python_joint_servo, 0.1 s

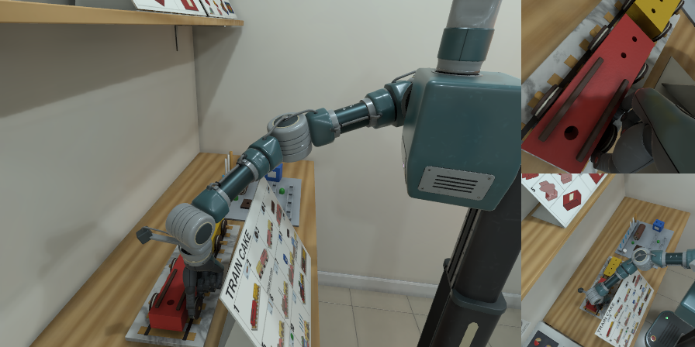R joints 72 -19 -106 49 79 -82 149, 482 238 45, -14 41 -90, 19 -88 -43, 26, tips 16 19 124, 15 74 125, 6 45 63, -10 43 56, -22 42 51. Torso joints 795. Base. Camera 191 674 615, 29 -86 -43, -94 -33 3
arm.servo_j([1.256, -0.337, -1.857, 0.852, 1.386, -1.433, 2.601])
arm.gripper.move(0.026)
arm.move_thumb(0.016, 0.019, 0.124)
arm.move_index(0.015, 0.074, 0.125)
arm.move_middle(0.006, 0.045, 0.063)
arm.move_ring(-0.010, 0.043, 0.056)
arm.move_little(-0.022, 0.042, 0.051)
torso.move(0.795)
base.move(0.000, 0.000, 0.000)

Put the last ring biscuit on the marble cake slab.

arm.gripper.move(0.012)
arm.move_thumb(0.016, 0.020, 0.124)
arm.move_index(0.015, 0.073, 0.125)
arm.move_middle(0.007, 0.045, 0.063)
arm.move_ring(-0.011, 0.042, 0.056)
